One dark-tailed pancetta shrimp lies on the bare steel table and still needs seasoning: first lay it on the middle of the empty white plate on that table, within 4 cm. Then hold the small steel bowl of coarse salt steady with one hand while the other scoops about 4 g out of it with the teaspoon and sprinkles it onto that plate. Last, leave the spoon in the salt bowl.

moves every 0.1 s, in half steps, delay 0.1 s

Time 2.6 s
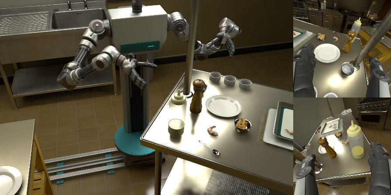C537 R504692565588536468458523412126t500425645i523574647m500574647r477574647e388720601 L614696645469532411405484528126t500576645i523426647m500426647r477426647e605747733

hold
Li500498499r500498499
Li500490495r500490495
Li500486493r500486493
Li500480489r500480489
Li500484491r500484491
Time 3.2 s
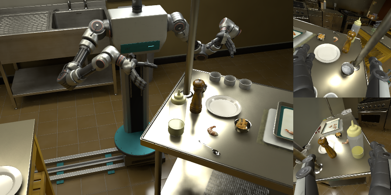C537 R504692565588536468458523412126t500425645i523574647m500574647r477574647e388720601 L614696645469532411405484528126t500576645i523413640m500426647r477413640e605747733

Li500487491r500487491
Li500491492r500491492
hold
Lt500499500i500496496m500501500r500496496
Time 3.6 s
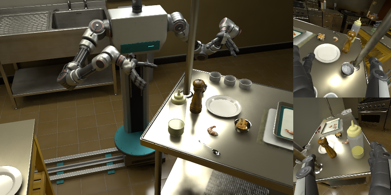C537 R504692565588536468458523412126t500425645i523574647m500574647r477574647e388720601 L614696645469532411405484528126t500576645i523400631m500426647r477400631e605747733

L500504491502500499500t500494500m500506500
L498510477506498499500t500488500m500512500
L495518452514496498500t500488500m500512500
L492526426521494497500t500490500m500511500
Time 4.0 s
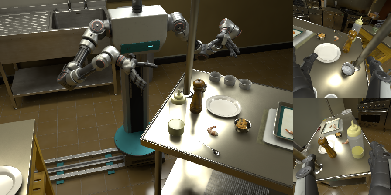C537 R504691566588536468458523412126t500425645i523574647m500574647r477574647e388720601 L613698639470537412405483525112t500566645i523398629m500437647r477398629e608744732

L492530407525492497500t500492500m500511500
L492532398529492495500t500494500m500511500
L490530394528490494500t500494500m500511500
L488526393528488494500t500494499m500511500
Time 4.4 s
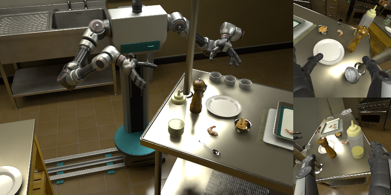C537 R504692565587536468458523412126t500425645i523574647m500574647r477574647e388720601 L612704621475553419403482518094t500559646i523398629m500447647r477398629e620735727

L486522399526488494500t500493499m500511500e576402427
L487522407524488495500t500492499m500511500e559408419
L487522411522488496500t500491500m500512500e539430409
L489522415522488494500t500491500m500511500e511474387
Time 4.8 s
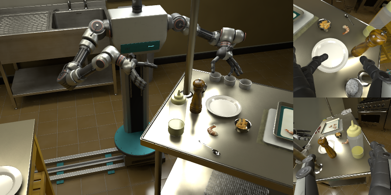C537 R504692565587536468458523412126t500425645i523574647m500574647r477574647e388720601 L609710600484569429402483506074t500552645i523398629m500460647r477398629e636715712

L486522414520490495500t500491500m500505500e486508372
L480526406520490495500t500491500m500504500e471514363
L475530399521488493500t500491500e462508361
L470534399523488492500t500489500e453502367
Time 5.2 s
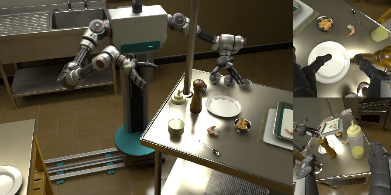C537 R504692565587536468458523412126t500425645i523574647m500574647r477574647e388720601 L606717577493581442401487494056t500541645i523398629m500468647r477398629e633714678

L467538401521488493500t500494500i500500501m500511498r500500501e445498378
L464544404521488493500t500499500i500499500m500501500r500499500
L462550410519490493500t500497500
L461554412516492492500t500497500
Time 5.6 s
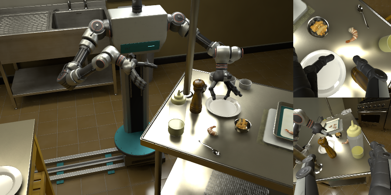C537 R504692565587536468458523412126t500425645i523574647m500574647r477574647e388720601 L599725559500589454401493486045t500536645i523397629m500473646r477397629e624713659

L460558415516492492500
L461558421514494493500
L461556430513494494500
L467550443509496496500
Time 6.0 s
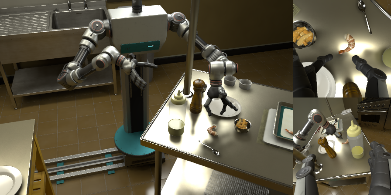C537 R504692565587536468458523412126t500425645i523574647m500574647r477574647e388720601 L591737542506594466402500481046t500533645i523397629m500470647r477397629e610710640

L472544454507498497500
L478534468505498497500
L485524478
L493512490500500500500
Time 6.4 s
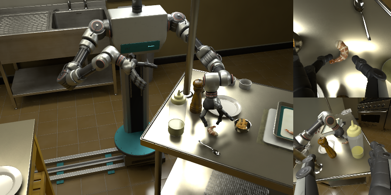C537 R504692565587536468458523412126t500425645i523574647m500574647r477574647e388720601 L586746532509595471402503479046t500533645i523397629m500470647r477397629e597707629

L496504497
hold
hold
hold
L500504500
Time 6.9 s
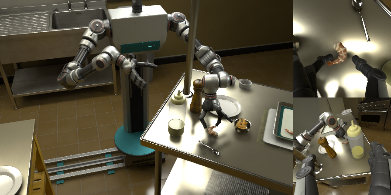C537 R504692565588536468458523412126t500425645i523574647m500574647r477574647e388720601 L585747532509595471402503479046t500533645i523397629m500470647r477397629e597707629

L500508500
L501510502498502501500
L499510503496502500500e502518508
L498510501
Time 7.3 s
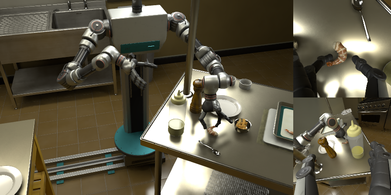C537 R504692565588536468458523412126t500425645i523574647m500574647r477574647e388720601 L585748532509595470402503480046t500533645i523397629m500470647r477397629e597709630

L498510501497502499500
L500510500497502499500
L500510500
L500510500
